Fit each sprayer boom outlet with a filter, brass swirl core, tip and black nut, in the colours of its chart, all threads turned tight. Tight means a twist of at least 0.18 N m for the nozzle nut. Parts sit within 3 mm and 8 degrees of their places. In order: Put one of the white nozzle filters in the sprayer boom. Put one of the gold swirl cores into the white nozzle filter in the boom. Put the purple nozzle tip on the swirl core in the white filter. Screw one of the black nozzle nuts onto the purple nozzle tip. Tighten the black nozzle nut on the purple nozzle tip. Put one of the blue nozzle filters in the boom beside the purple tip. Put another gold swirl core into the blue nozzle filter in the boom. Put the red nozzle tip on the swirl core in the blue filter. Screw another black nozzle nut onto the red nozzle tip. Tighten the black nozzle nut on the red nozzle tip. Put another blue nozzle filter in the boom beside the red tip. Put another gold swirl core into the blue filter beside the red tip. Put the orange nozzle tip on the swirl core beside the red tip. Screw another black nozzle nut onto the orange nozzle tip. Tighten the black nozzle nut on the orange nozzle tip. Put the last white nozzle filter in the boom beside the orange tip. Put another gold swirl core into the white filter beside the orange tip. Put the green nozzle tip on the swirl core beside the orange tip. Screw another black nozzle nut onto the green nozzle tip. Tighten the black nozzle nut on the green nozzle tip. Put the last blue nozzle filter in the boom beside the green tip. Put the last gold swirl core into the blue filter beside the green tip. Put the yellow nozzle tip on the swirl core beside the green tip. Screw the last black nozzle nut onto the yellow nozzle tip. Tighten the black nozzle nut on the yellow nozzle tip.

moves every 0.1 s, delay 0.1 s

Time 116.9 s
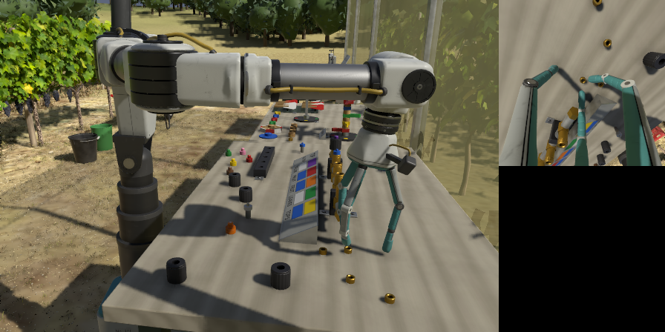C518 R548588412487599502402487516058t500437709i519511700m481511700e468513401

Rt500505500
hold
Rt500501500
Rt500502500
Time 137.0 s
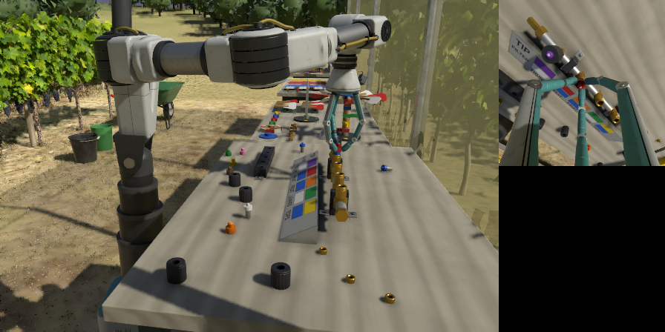C518 R559570502500600500518500402016t500483699i511506700m487507699e504508433

Rt500499500i501500500m499500500
Rt500499500i501501500m499501500
Rt500498500i502501500m498501500
Rt500498500i502501500m498501500
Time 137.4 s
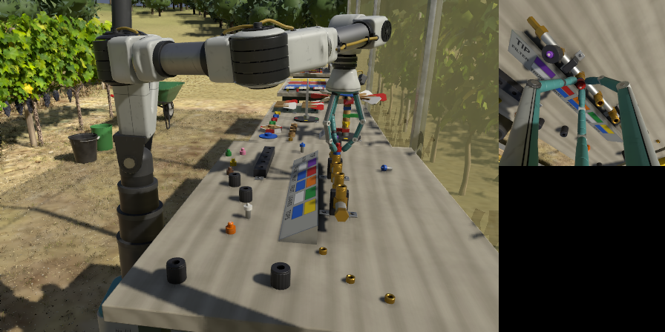C518 R559570502500600500518500402020t500481699i513507700m486508700e504508433

Rt500494500i506504500m494503500
Rt500489501i512507500m490506500
Rt500487501i514508500m488507500
Rt500492501
hold
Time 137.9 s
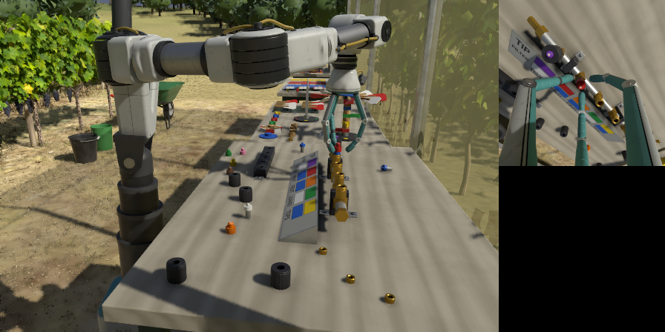C518 R559570502500600500519500402038t500473699i521512700m478512700e504508433

hold
R498488501
R496478501
R484470501499495499500
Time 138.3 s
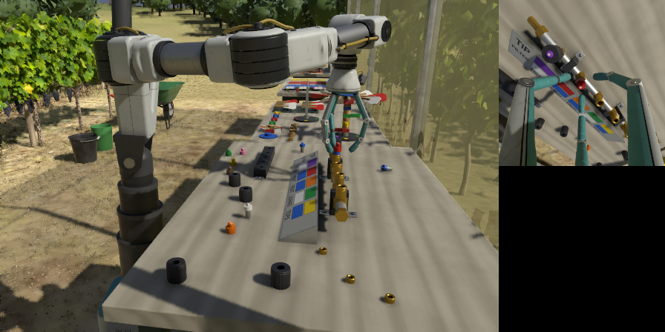C518 R559570502500600500519500402052t500467700i528516700m472516700e504508433

R468471501499490500500
R450483500499484500500
R437497499500481500500
R430510499500479500500
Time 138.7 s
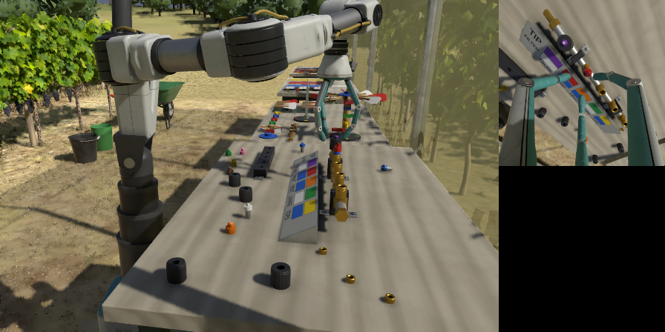C518 R553562502500600500525500403052t500467700i528516700m472516700e502505430

R428518499500478501500e476510471
R428522499500478501500e476510473
R429525499500478501500e477511476
R430527499500478501500e478513478
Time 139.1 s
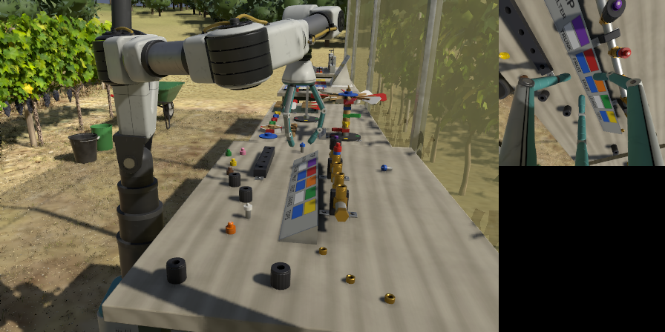C518 R532565501501600500547499412052t500467700i528516700m472516700e494507421

R431529499500478501500e479514480
R432530500500478501500
R435530500500478501500
R445526500500478501500
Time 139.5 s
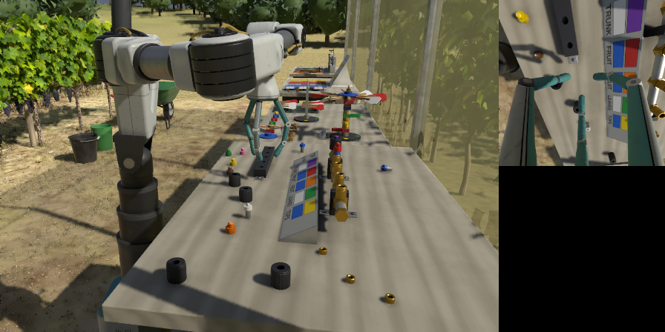C518 R509574501501600500567499426052t500467700i528516700m472516700e488511415

R457521500500479501500
R473513500500485501500
R486506501500491501500
hold
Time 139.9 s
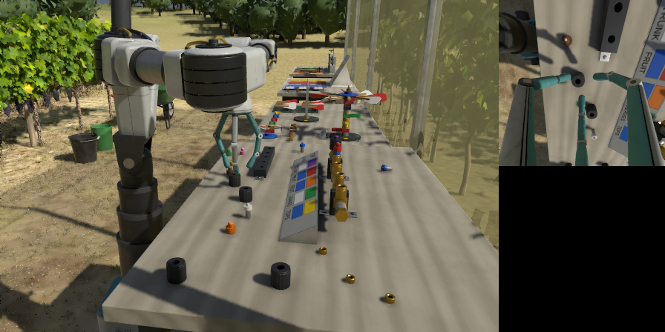C518 R492583500501600500583499444052t500467700i528516700m472516700e485515413

R498500501
hold
hold
R499513501t500506500i495497500m505498500
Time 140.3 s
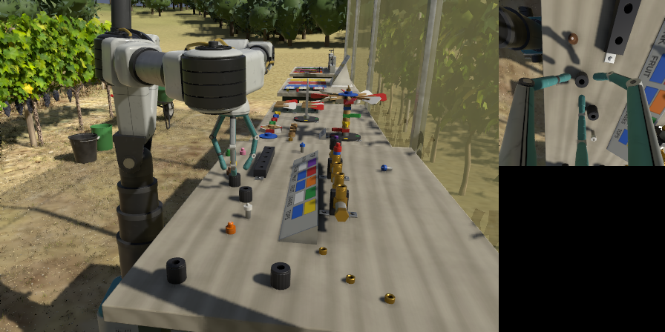C518 R490584500500600500586500449052t500467700i528516700m472516700e485516412

R499524501
R499523501t500506500i495497500m505497500
R499513501t500506500i495497500m504497500
R499504501t500506500i495497500m504497500
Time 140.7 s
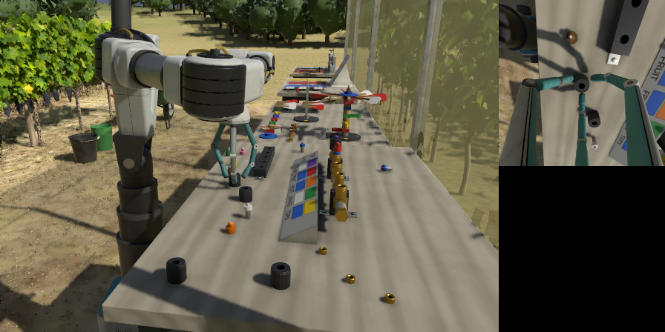C518 R490590500500600500586500449040t500474700i523513700m477513700e485519412

Rt500506500i495497500m504497500
Rt500506500i495497500m504498500
Rt500506500i495497500m504498500
Rt500504499i495497499m504498499
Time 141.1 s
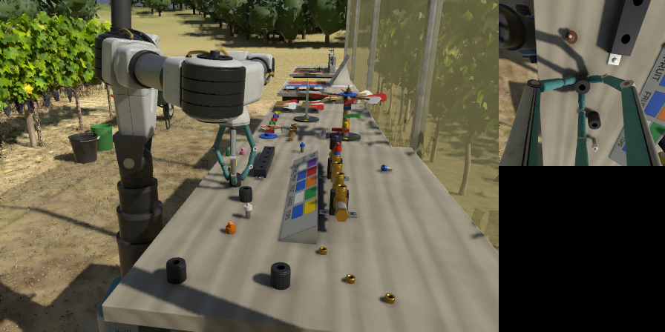C518 R490591500500600500586500449029t500480700i518511700m481511700e485519412

Rt500510496i486492494m513492495
Rt500517493i477486490m522487491
Rt500520493i475485489m525485490
R499494501t500519493m525486490
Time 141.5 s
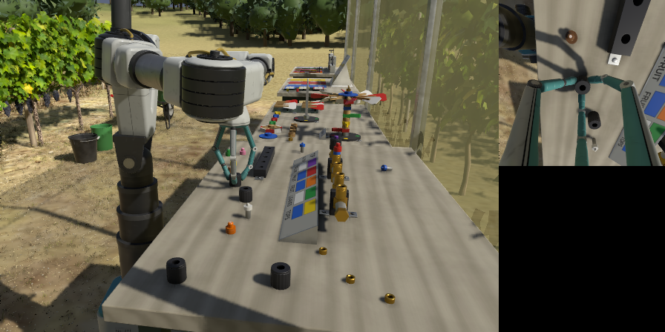C518 R490591500500600500586500449026t500483699i517511700m482510699e485519412

R499485501
R506476502499497500500e500486498
R518471502499491500500
R532469503500485500500
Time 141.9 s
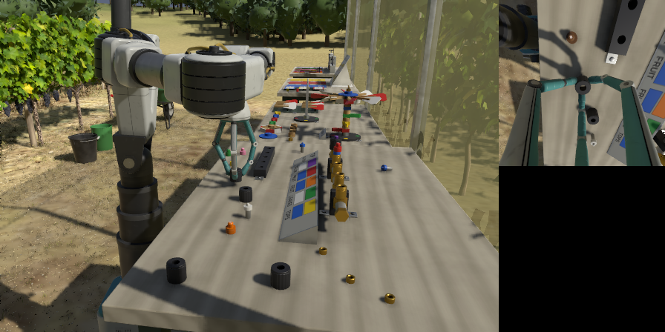C518 R490588500500600500586500449025t500483699i517511700m482510699e485518412

R544470503500480500500
R551471503500477500500
R555472503500475500500
R556473503500475500500
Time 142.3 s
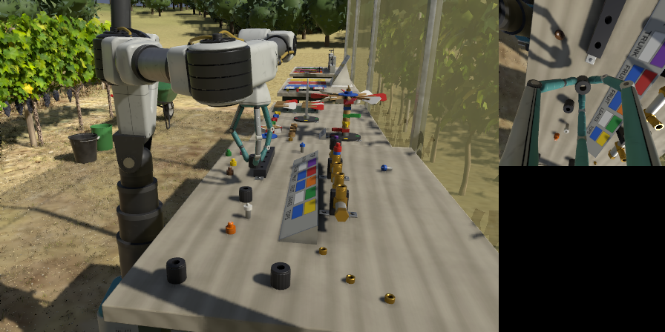C518 R503578501500600500594500467025t500483699i517511700m482510699e488513414

R557474503500475500500t500517494m525487490e513489512
R557475503500475499500
R557476503500475499500
R558477503500475499500
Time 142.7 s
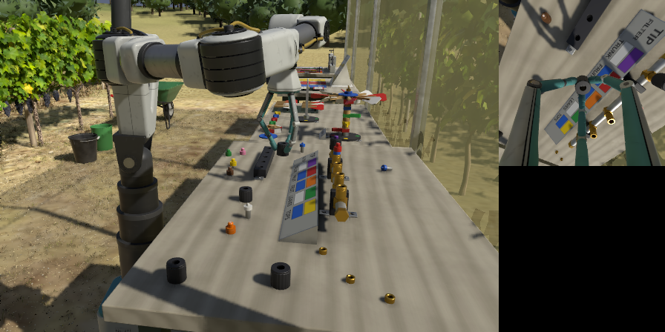C518 R524569501499600500600501498025t500483699i517511700m482510699e492510419

R558478502499475499500
R558480503499475499500
R558481503500475499500
R552487503500475499500
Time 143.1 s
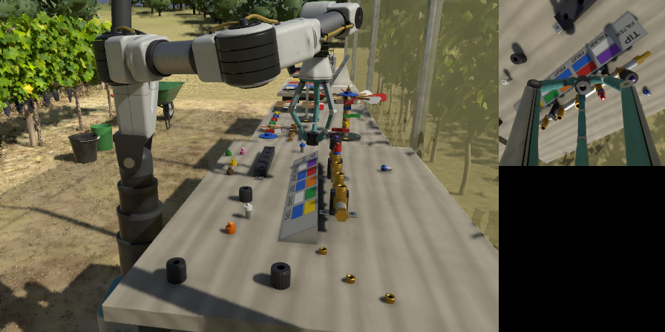C518 R543562502499600499596501526025t500483699i517511700m483510699e499507426

R542494502500475499500
R529499502500479499500
R515501501
R506500501500493499500
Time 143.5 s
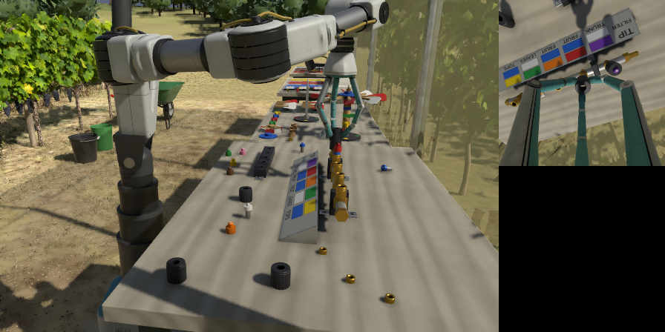C518 R557561502499600500586501550025t500483699i517511700m483510699e504506433

hold
R499499501
Rt500517495i475484489m526488490
hold
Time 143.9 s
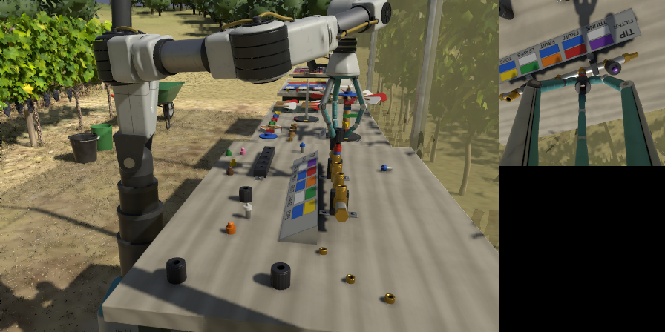C518 R558561502500600500584500554025t500483699i517511700m483510699e504506434

R498501501
R498503501
R498505501
R499506501i474486489m524486490
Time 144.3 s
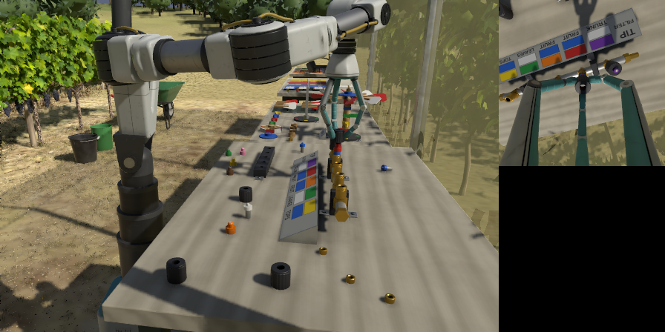C518 R558562502500600500584500554025t500483699i518510700m483511699e504506434

R499507501
R499507501
R499507501
R499506501
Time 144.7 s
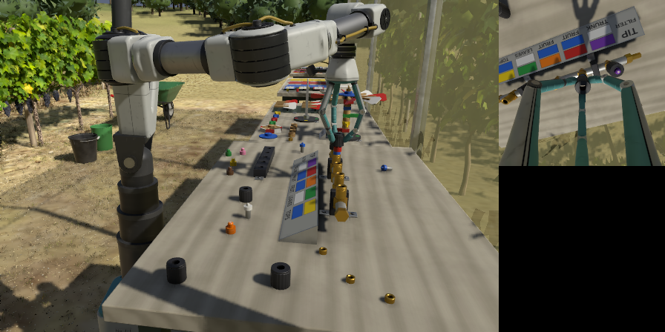C518 R558564502500600500584500554025t500483699i517510700m483510699e504507434

R499506501
R499506501
R498506501
R498507501
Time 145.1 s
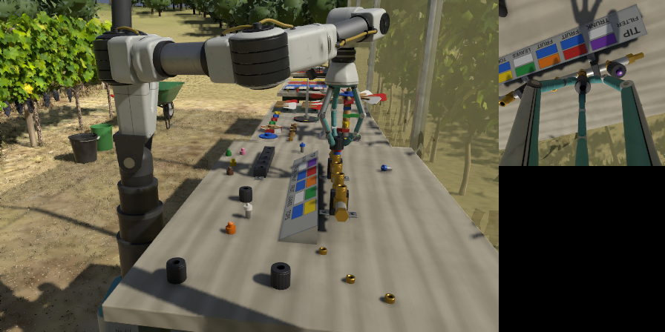C518 R558567502500600500584500554025t500483699i517510700m483510699e504508433

R498507501
R499507501
R499506501
R499506502
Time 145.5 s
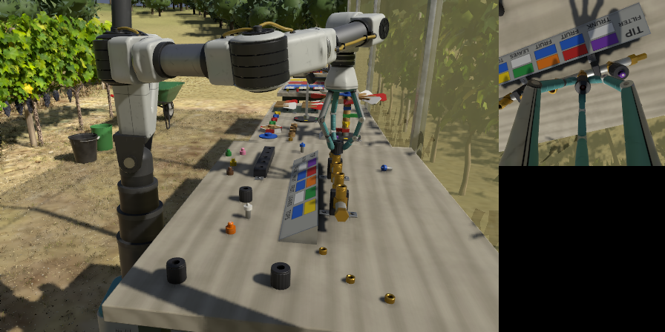C518 R558569502500600500584500554025t500483699i517510700m483510699e504510433

R499506501
R499505501
R499503501
Rt500517495i474487489
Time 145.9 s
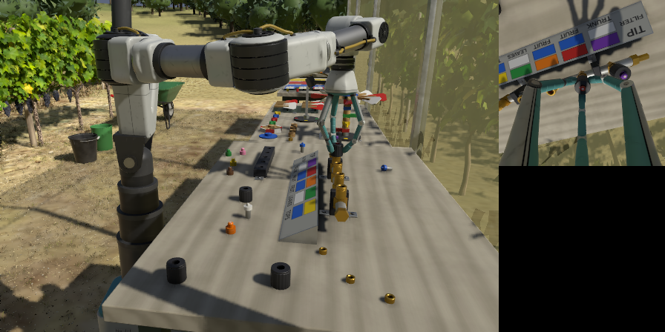C518 R558571502500600500584500554025t500483699i517510699m483510699e504511433

R499499501
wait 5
R499499501500503500500t500520493i470484487m528485488
R499499501500514500500t500522492i468483485m530484486
R499500502500528500500i467483485m531484486
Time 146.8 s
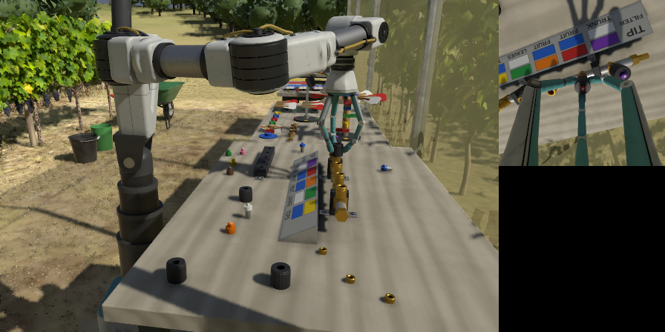C518 R558571502500600500585500552025t500483699i517510699m483510699e504511433

R499500502500543500500
R499500502500553500500
R499500502500558500500
R499499502500561500500
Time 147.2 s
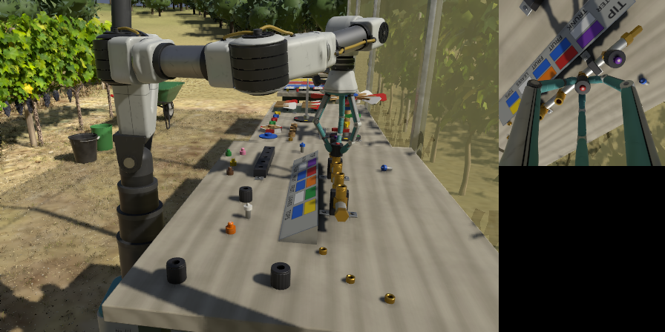C518 R558571502500600500600500508025t500483699i517510699m483510699e504511433

R499499502500561500500
R500500502500562500500
R500500502500562500500
R500500502500562500500
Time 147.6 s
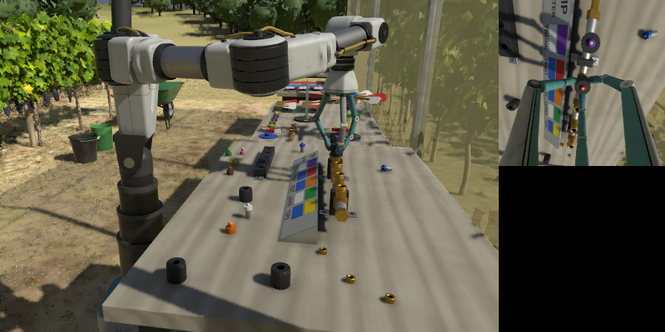C518 R558571503500600500582500443025t500483699i517510699m483510699e504512433

R500500502499562500500
R500499502500561500500
R500499502500561500500
R501500501500562500500
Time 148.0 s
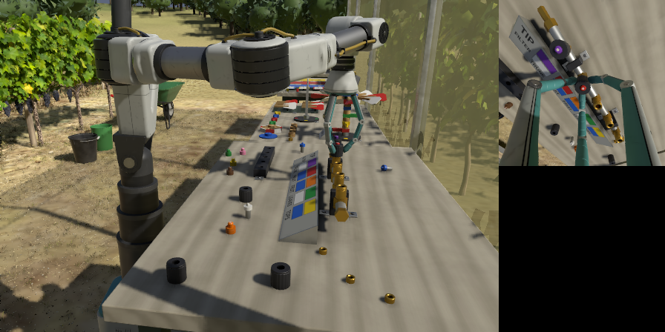C518 R558571503500600500526500404025t500483699i517510699m483510699e504512434

R501499501500562500500
R501499501500562500500
R500500501500562500500
R500500500499562500500
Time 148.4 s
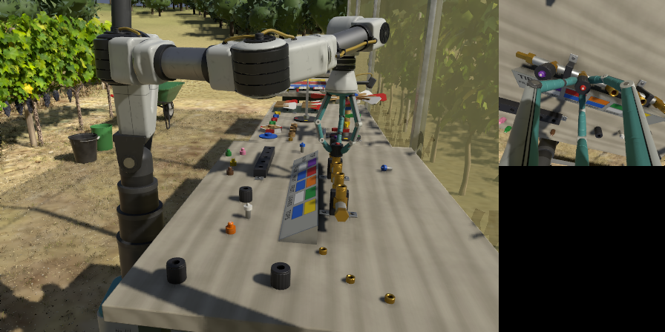C518 R558571503500600500467500406025t500483699i517511699m483510699e505513434

R500499500499561500500
R500499500499561500500
R500500500500561499500
R499500500500562499500
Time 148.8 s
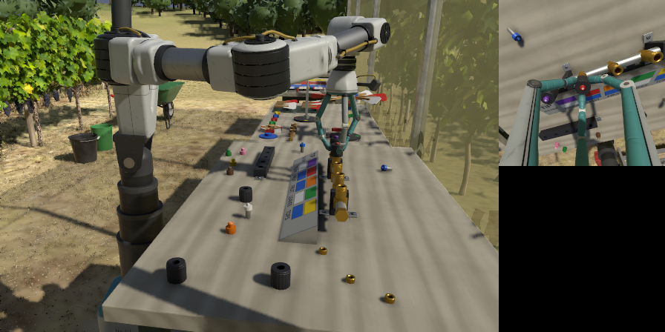C518 R559571503499600500410499456025t500483699i517511699m483511699e505513434

R499500500500562499500
R499500500500562500500
R499500500500562500500
R499500500500562500500
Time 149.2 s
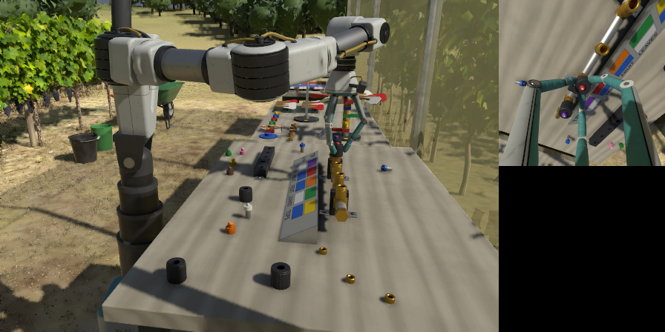C518 R559571502500600500403500524025t500483699i517510699m483511699e504514434

R499500500500562500500
R498500500500561500500
R498500500500561500500
R498500501500561500500
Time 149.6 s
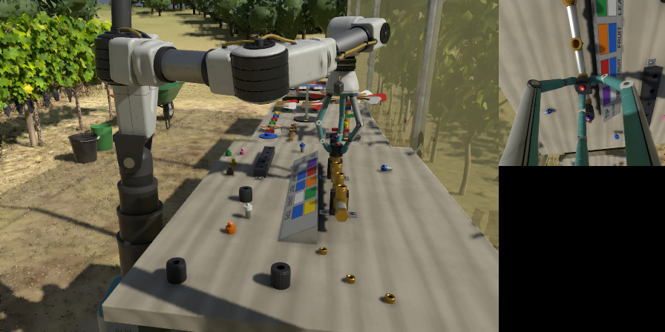C518 R559571502500600500434500575025t500483699i517510699m483511699e504515434

R498500501500562500500
R498500501499562500500
R498500501499562500500
R498500501500560500500
